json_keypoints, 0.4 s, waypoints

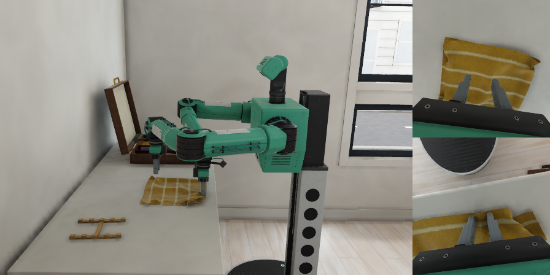R 387 94 14, 0 0 -100, 0 100 0, 23. L 599 88 119, 0 0 -100, 0 -100 0, 41. Base. Camera 405 1667 686, -2 -97 -25, -100 1 2
{"right": {"points": [387.5, 93.0, 134.5, 387.2, 72.0, 14.4, 387.1, 115.1, 14.6]}, "left": {"points": [598.7, 88.1, 239.1, 599.2, 57.8, 119.1, 599.0, 118.6, 119.2]}, "base": [0.0, 0.0, 0.000]}

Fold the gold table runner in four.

{"right": {"points": [387.4, 91.4, 131.7, 387.1, 73.5, 11.5, 387.0, 112.3, 12.0]}, "left": {"points": [598.8, 88.3, 239.2, 599.4, 58.0, 119.1, 599.1, 118.9, 119.2]}, "base": [0.0, 0.1, 0.000]}
